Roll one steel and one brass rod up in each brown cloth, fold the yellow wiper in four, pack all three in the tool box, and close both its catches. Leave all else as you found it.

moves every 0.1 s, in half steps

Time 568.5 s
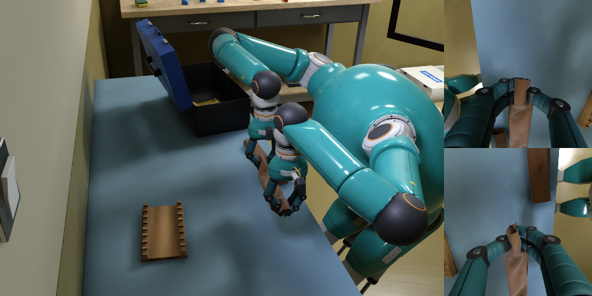C531 R528668515502600500598498519000t500489645i512503647m488503647e501607585 L536669469502600500402502481000t500512645i512497647m488498646e577631410

R470458532e501480543 L471458530e448476521
R468458534e502476548 L470456532e453466527
R469460538e502482548 L471460537e454464525
R471464541 L471466541e457460527
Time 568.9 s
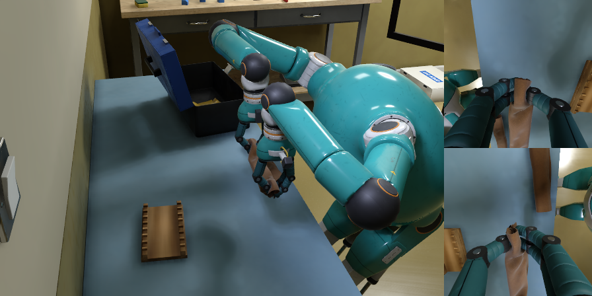C531 R522660522502600500598498519000t500489645i512503647m488503647e501603594 L530661475502600500402502481000t500512645i512497647m488498646e566625415

R471472547 L472472545502498500500e459462530
R473478549 L475476550e456468533
R472480553 L476478554e451476536
R474482554500498500500 L476482554500498502500e457470538
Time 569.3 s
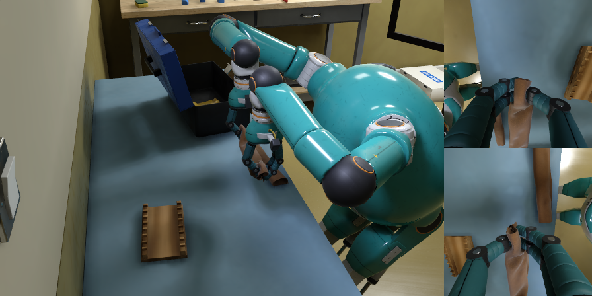C531 R515654533502600500598498519000t500489645i512503647m488503647e501603606 L524655486502600500402502481000t500512645i512497647m488498646e555618422

R474482556 L476482554e458470540
R474482556 L476482554e458478540
R474482554 L476482554502498500500e458486542
R474484552502498500500 L477484550e464482543
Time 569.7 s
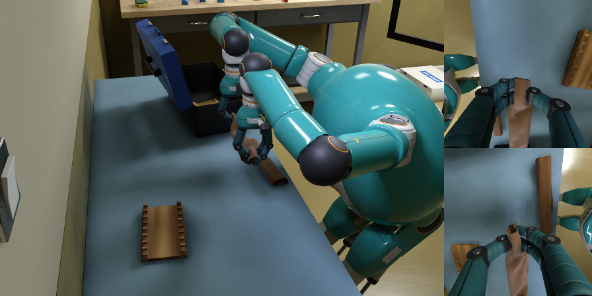C531 R509651545502600500598498520000t500489645i512503647m488503647e503603618 L518652498502600500402502479000t500512645i512497647m488498646e546613432

R477484550 L479484549e475470540
R480484545500498500500 L480484545e477474538
R481486541 L483486539500498500500e478482536
R482488535 L485488533
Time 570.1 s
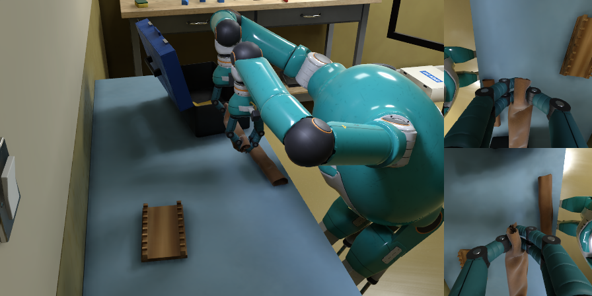C531 R505648553502600500598498521000t500489645i512503647m488503647e505604627 L514649507502600500402502479000t500512645i512497647m488498646e540608440

R485490530 L487490530
R489492524 L491490525
R489492520 L492492519
R493494515 L493494513
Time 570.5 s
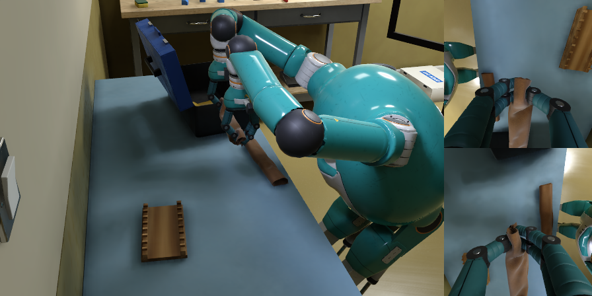C531 R502646560502600500598498522000t500489645i512503647m488503647e507605632 L512647513502600500402502478000t500512645i512497647m488498646e537607446

R496496509 L496496507
hold
L500498500
R500498500
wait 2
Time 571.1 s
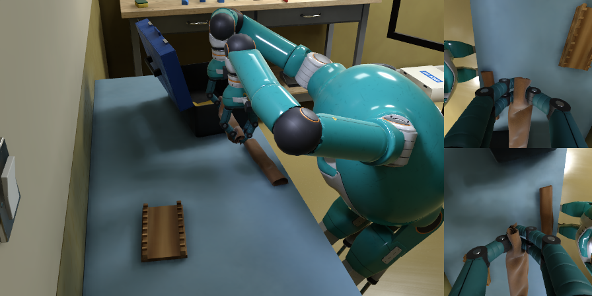C531 R501646561502600501598498521000t500489645i512503647m488503647e507605633 L511647514502600500402502478000t500512645i512497647m488498646e536607447

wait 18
B500499500
B499498500
B498496500
B498495500
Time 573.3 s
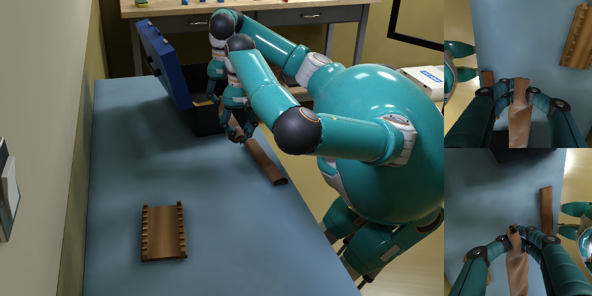C531 R501646562502600501598498521000t500489645i512503647m488503647e507605634 L511647515502600500402502478000t500512645i512497647m488498646e537607447

B498494500
B498493501
B497492501
B497492500
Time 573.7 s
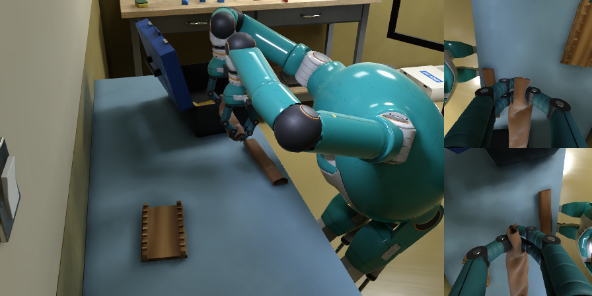C531 R502646565502600501598498522000t500489645i512503647m488503647e507605637 L512647518502600500402502478000t500512645i512497647m488498646e537607450

B496491500
B496490500
B496490501
B497490501
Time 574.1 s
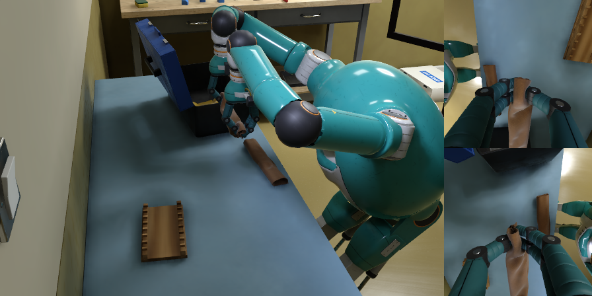C531 R503646569502600501598498522000t500489645i512503647m488503647e508605641 L512647523502600500402502478000t500512645i512497647m488498646e538607455

B497491501
B497491500
B496491500
B497492500
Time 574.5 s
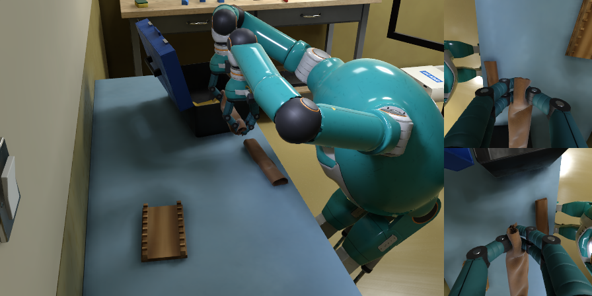C531 R503646573502600501598498522000t500489645i512503647m488503647e509605645 L513647526502600500403502478000t500512645i512497647m488498646e538607459

B497493500
B498494500
B498495501
B499496501
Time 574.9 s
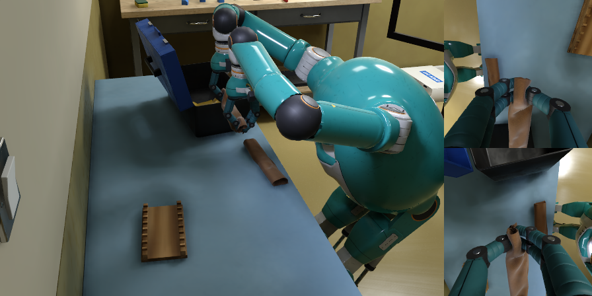C531 R503646576502600501598498522000t500489645i512503647m488503647e509605648 L513647529502600500403502478000t500512645i512497647m488498646e539607462

hold
hold
B499499500
B499498500
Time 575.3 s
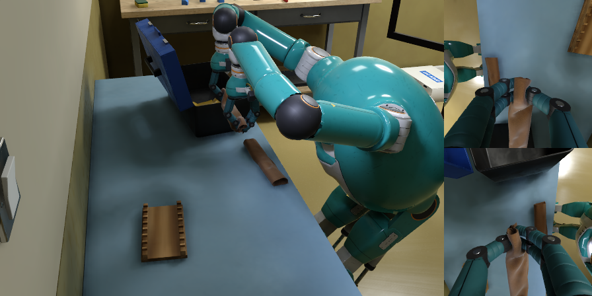C531 R503646576502600501598498522000t500489645i512503647m488503647e509605649 L513647530502600500403502478000t500512645i512497647m488498646e539607462

B499497500
B498496500
B498494500
B497493500
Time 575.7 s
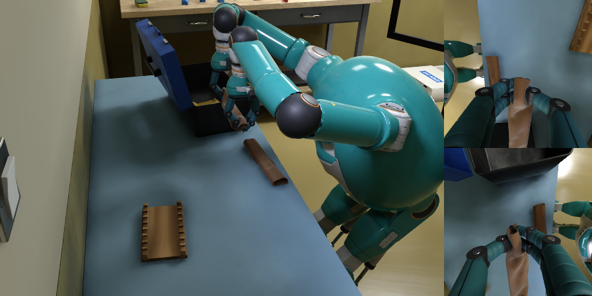C531 R504646578502600501598498522000t500489645i512503647m488503647e509605650 L514647532502600500403502478000t500512645i512497647m488498646e539607464

B497492500
B497492500
B497491501
B497491501
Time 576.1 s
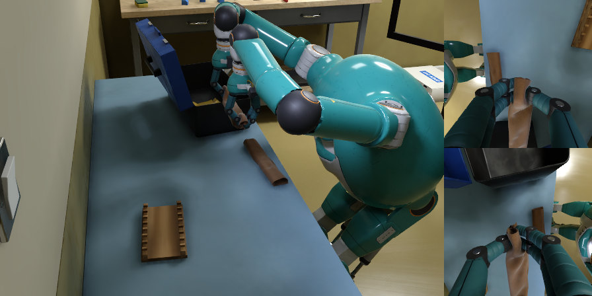C531 R504646582502600501598498522000t500489645i512503647m488503647e510605654 L514647535502600500403502477000t500512645i512497647m488498646e540607468

B496490500
B496490500
B496490501
B497491501
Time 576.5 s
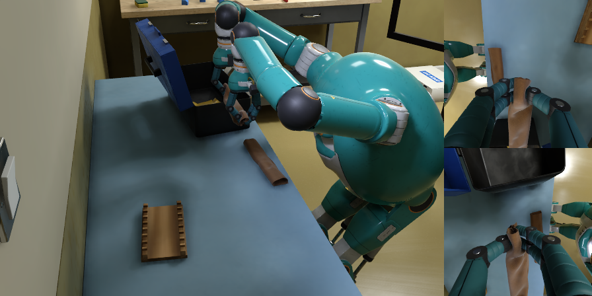C531 R505646586502600501597498522000t500489645i512503647m488503647e510605658 L515647540502600500403502477000t500512645i512497647m488498646e541607472

B497491500
B497492500
B497492500
B497493500
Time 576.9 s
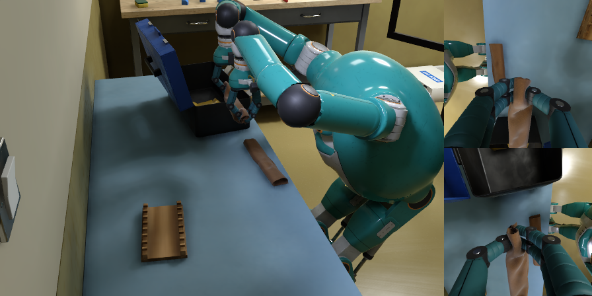C531 R505646590502600501597498522000t500489645i512503647m488503647e510605662 L515647544502600500403502477000t500512645i512497647m488498646e541607476

B498495500
B498496501
B499497501
hold
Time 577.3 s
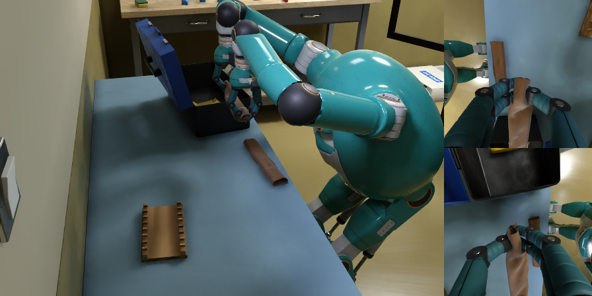C531 R506646592502600501597498522000t500489645i512503647m488503647e511605664 L516647545502600500403502477000t500512645i512497647m488498646e542607478

hold
B499499500
B499497500
B499496500
